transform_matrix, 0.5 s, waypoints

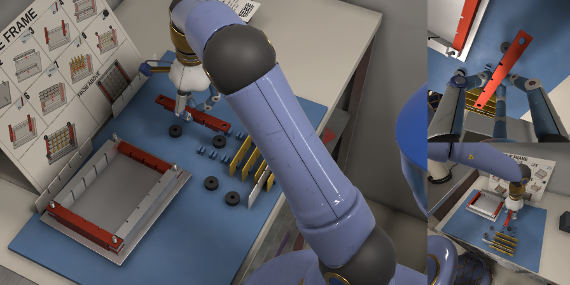R 488 -259 909, 0 2 -100, -3 -100 -2, 13, tips 0 -21 147, 7 9 142, -6 9 142. Base. Camera 6 505 1912, 31 -55 -78, -88 -48 -2
matrix: 1.000 -0.027 0.001 0.488 -0.027 -0.999 0.019 -0.259 0.000 -0.019 -1.000 0.909; gripper: 0.013; thumb: 0.000 -0.021 0.147; index: 0.007 0.009 0.142; middle: -0.006 0.009 0.142
base: 0.000 0.000 0.000

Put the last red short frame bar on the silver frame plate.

matrix: 0.998 -0.063 0.001 0.542 -0.063 -0.997 0.036 -0.163 -0.001 -0.037 -0.999 0.897; gripper: 0.001; thumb: 0.000 -0.005 0.138; index: 0.001 -0.001 0.136; middle: 0.001 -0.002 0.135
base: 0.000 0.000 0.001
